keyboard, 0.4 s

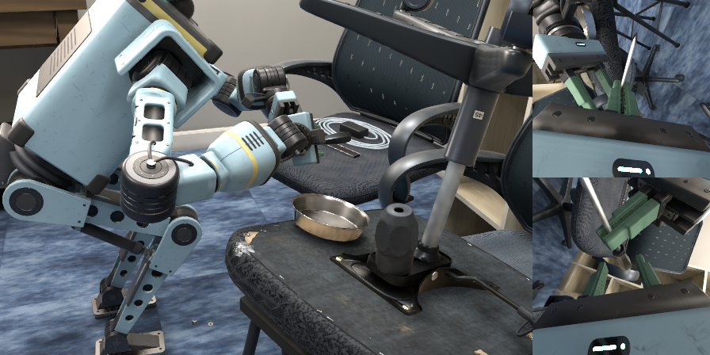R 126 536 1275, 40 38 84, -16 -87 47, 50. L 76 550 1283, 30 50 -82, -17 87 47, 4. Camera 1227, 1 44 90, 100 -1 0

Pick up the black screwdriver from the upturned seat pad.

R> d4 r37 s37 k5 q1 j7 L> i3 e5 l8 x4
